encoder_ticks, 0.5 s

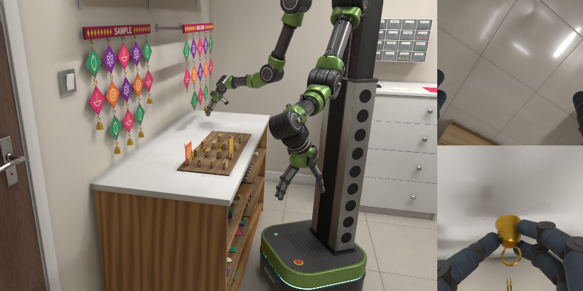R joints 57 12 68 -32 -42 -94, 392 -707 847, 44 -20 -87, 44 90 1, 14, tips 0 -18 145, 12 16 147, -12 10 146. L joints 41 33 51 -27 -114 -45, 442 593 901, 0 0 -100, -100 0 0, 126, tips 0 75 145, 12 -74 147, -12 -74 147. Torso joints 753. Base. Camera 1007 1559 1423, -27 -91 -32, -96 29 1
2699,2189,2826,1689,1575,979,14,0,-18,145,12,16,147,-12,10,146,2513,2418,2632,1738,754,1533,126,0,75,145,12,-74,147,-12,-74,147,753,0,0,2048

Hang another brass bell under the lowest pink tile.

2700,2233,2760,1671,1600,998,0,0,-8,141,12,6,144,-12,3,144,2513,2417,2633,1738,754,1533,126,0,75,145,12,-74,147,-12,-74,147,753,0,0,2048
